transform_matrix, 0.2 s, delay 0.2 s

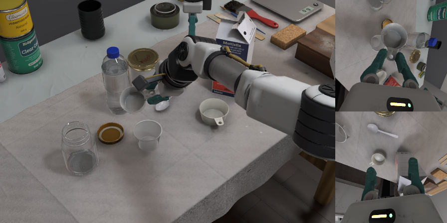R 501 -234 1130, 0 0 -100, 0 -100 0, 72. L 580 -4 1106, 51 -30 -81, 24 -85 47, 18. Camera 478 739 1770, 7 -72 -70, -100 -8 -1
right matrix: 1.000 0.001 -0.002 0.501 0.001 -1.000 0.000 -0.234 -0.002 0.000 -1.000 1.130; gripper: 0.072
left matrix: 0.825 0.244 0.511 0.580 0.436 -0.849 -0.299 -0.004 0.361 0.469 -0.806 1.106; gripper: 0.018

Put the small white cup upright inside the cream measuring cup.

right matrix: 1.000 0.001 -0.001 0.501 0.001 -1.000 0.000 -0.234 -0.001 0.000 -1.000 1.129
left matrix: 0.823 0.018 0.568 0.493 0.123 -0.981 -0.147 -0.031 0.555 0.191 -0.810 1.054; gripper: 0.000
